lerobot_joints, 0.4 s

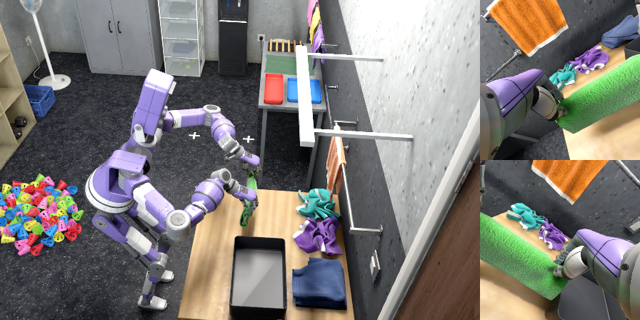R joints 106 45 -79 115 43 -80 71, 563 -121 982, 12 0 -99, 99 0 12, 5, tips 14 33 125, 22 52 126, 5 54 126, -13 49 122. L joints 102 39 -76 113 40 -84 70, 564 88 982, 12 0 -99, -99 1 -12, 7, tips 15 -33 125, 22 -56 126, 6 -55 127, -12 -47 122. Torso joints 419. Base. Camera 608 -1422 2391, -5 75 -66, 100 9 2
{"right_j1.pos": 105.7, "right_j2.pos": 44.9, "right_j3.pos": -79.5, "right_j4.pos": 114.7, "right_j5.pos": 42.7, "right_j6.pos": -79.7, "right_j7.pos": 70.8, "right_grip.pos": 5, "right_thumb_x.pos": 13.6, "right_thumb_y.pos": 33.3, "right_thumb_z.pos": 125.3, "right_index_x.pos": 22.2, "right_index_y.pos": 52.1, "right_index_z.pos": 126.2, "right_middle_x.pos": 4.7, "right_middle_y.pos": 53.8, "right_middle_z.pos": 126.2, "right_ring_x.pos": -12.9, "right_ring_y.pos": 48.8, "right_ring_z.pos": 122.3, "left_j1.pos": 102.4, "left_j2.pos": 38.7, "left_j3.pos": -75.5, "left_j4.pos": 112.7, "left_j5.pos": 40.3, "left_j6.pos": -84.2, "left_j7.pos": 70.2, "left_grip.pos": 8, "left_thumb_x.pos": 14.8, "left_thumb_y.pos": -33.1, "left_thumb_z.pos": 124.5, "left_index_x.pos": 21.6, "left_index_y.pos": -56.3, "left_index_z.pos": 126.1, "left_middle_x.pos": 5.6, "left_middle_y.pos": -54.5, "left_middle_z.pos": 127.1, "left_ring_x.pos": -12.5, "left_ring_y.pos": -47.3, "left_ring_z.pos": 122.0, "t1.pos": 418.9, "forward.pos": 0.0, "left.pos": 0.0, "turn_left.pos": 0.0}

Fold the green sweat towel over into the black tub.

{"right_j1.pos": 107.6, "right_j2.pos": 51.8, "right_j3.pos": -77.5, "right_j4.pos": 118.8, "right_j5.pos": 46.4, "right_j6.pos": -78.5, "right_j7.pos": 67.6, "right_grip.pos": 0, "right_thumb_x.pos": 19.6, "right_thumb_y.pos": 74.7, "right_thumb_z.pos": 105.1, "right_index_x.pos": 18.2, "right_index_y.pos": 28.2, "right_index_z.pos": 114.5, "right_middle_x.pos": 5.0, "right_middle_y.pos": 40.4, "right_middle_z.pos": 119.0, "right_ring_x.pos": -12.1, "right_ring_y.pos": 47.1, "right_ring_z.pos": 121.5, "left_j1.pos": 105.3, "left_j2.pos": 33.7, "left_j3.pos": -75.3, "left_j4.pos": 114.3, "left_j5.pos": 40.4, "left_j6.pos": -90.2, "left_j7.pos": 74.3, "left_grip.pos": 0, "left_thumb_x.pos": 19.6, "left_thumb_y.pos": -71.4, "left_thumb_z.pos": 105.9, "left_index_x.pos": 19.3, "left_index_y.pos": -33.2, "left_index_z.pos": 115.1, "left_middle_x.pos": 4.7, "left_middle_y.pos": -39.3, "left_middle_z.pos": 119.0, "left_ring_x.pos": -12.9, "left_ring_y.pos": -47.4, "left_ring_z.pos": 121.1, "t1.pos": 418.6, "forward.pos": 0.0, "left.pos": -0.1, "turn_left.pos": 0.0}
